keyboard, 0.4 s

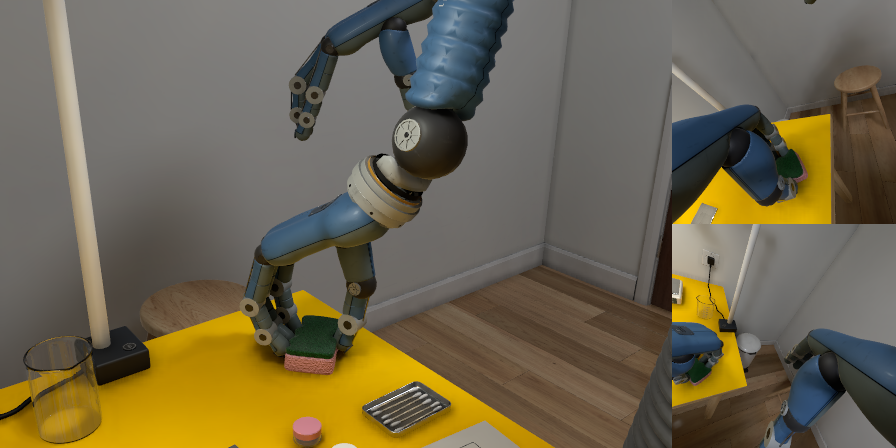R 41 237 1037, 0 100 0, -99 0 14, 154, tips 26 -17 196, 37 167 199, 7 168 200, -22 168 194. L -29 459 808, -2 100 0, 94 2 -33, 47, tips 27 -36 199, 37 -109 200, 7 -109 200, -22 -104 194. Camera 491, 0 36 93, 100 0 0

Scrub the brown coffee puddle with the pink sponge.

L> a36 w11 x15
